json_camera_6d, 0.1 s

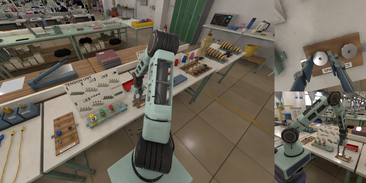R 6 80 892, 0 69 72, 83 -40 38, 41. Base. Camera 727, 0 -70 -71
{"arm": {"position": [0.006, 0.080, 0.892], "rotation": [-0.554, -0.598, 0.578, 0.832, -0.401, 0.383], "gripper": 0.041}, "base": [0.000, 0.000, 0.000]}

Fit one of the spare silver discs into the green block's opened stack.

{"arm": {"position": [0.006, 0.072, 0.884], "rotation": [-0.554, -0.598, 0.579, 0.832, -0.401, 0.383], "gripper": 0.038}, "base": [0.000, 0.000, 0.000]}
